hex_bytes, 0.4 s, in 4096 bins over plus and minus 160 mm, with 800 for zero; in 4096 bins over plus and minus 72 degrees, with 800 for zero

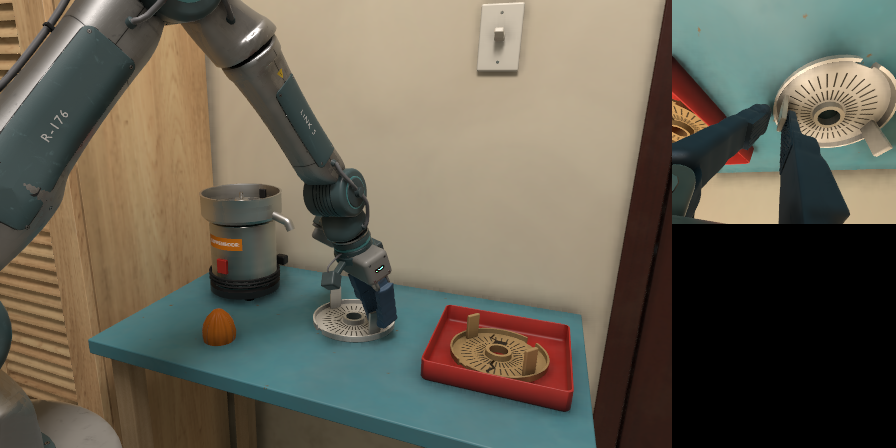R 75 401 801, 30 93 20, -55 0 84, 18. Camera 439, 0 28 96, 100 0 0

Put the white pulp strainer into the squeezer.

7FC8007FC800800800FFF
